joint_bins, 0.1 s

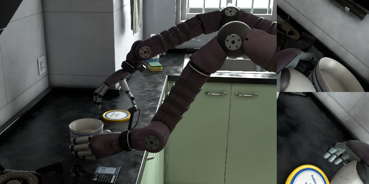R joints 21 59 30 66 -43 29 -8, 806 -249 52, 0 4 -100, 92 39 2, 114, tips 15 -31 134, 21 115 137, 4 115 137, -12 116 133, -29 116 115. L joints -20 69 -24 87 3 -46 80, 832 90 63, 66 -68 -31, -72 -70 0, 101, tips 15 19 139, 21 -97 141, 4 -96 141, -12 -95 136, -28 -93 121. Torso joints 528. Camera 494 1206 611, 14 -94 -32, -99 -15 -1

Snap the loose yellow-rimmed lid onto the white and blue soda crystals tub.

128 128 128 128 128 128 128 255 128 128 128 128 128 128 128 128 128 128 128 128 128 128 128 128 128 128 128 128 128 128 191 128 129 128 128 128 128 129 128 128 127 128 129 128 128 128 128
